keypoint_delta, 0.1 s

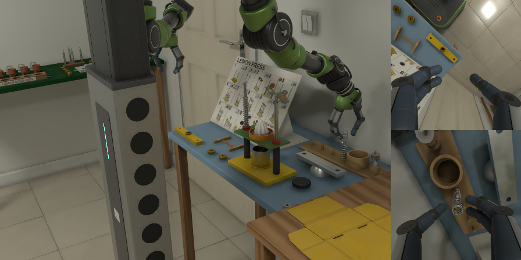R 464 626 1475, 0 100 0, -98 0 -22, 34, tips 0 -26 146, 12 25 147, -12 25 146. L -133 452 1803, 0 100 0, -91 0 41, 49, tips 0 33 145, 12 -32 146, -12 -32 146. Base. Camera 732, -2 37 93, 100 7 0

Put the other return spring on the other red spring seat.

R499506500501500500501500500t500500500i500500500m500500500 L500500500496500502504500498t500500501i500500500m500500500 B500500500
